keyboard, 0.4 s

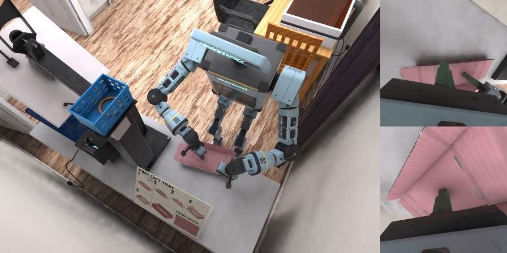R -5 1403 518, 29 93 -23, -66 37 65, 0. L 99 1340 389, -34 94 10, -84 -35 41, 0. Base. Camera 2178, -5 88 46, 100 6 0

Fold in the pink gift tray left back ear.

L> d29 f35 s4 k3 e7 j1
